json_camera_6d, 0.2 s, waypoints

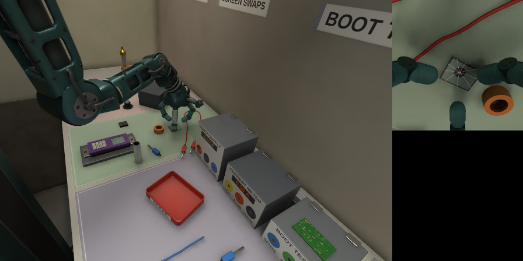R -77 -26 762, -8 79 61, -87 24 -43, 46, tips 0 -32 136, 27 16 136, -27 16 136. Base. Camera 468, 7 -79 -61
{"arm": {"position": [-0.077, -0.026, 0.762], "rotation": [0.489, 0.560, -0.669, -0.869, 0.244, -0.432], "gripper": 0.046, "thumb": [0.000, -0.032, 0.136], "index": [0.027, 0.016, 0.136], "middle": [-0.027, 0.016, 0.136]}, "base": [0.000, 0.000, 0.000]}

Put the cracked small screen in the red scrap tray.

{"arm": {"position": [-0.077, -0.019, 0.767], "rotation": [0.489, 0.561, -0.668, -0.869, 0.247, -0.429], "gripper": 0.047, "thumb": [0.000, -0.031, 0.137], "index": [0.027, 0.016, 0.136], "middle": [-0.027, 0.016, 0.136]}, "base": [0.000, 0.000, 0.000]}
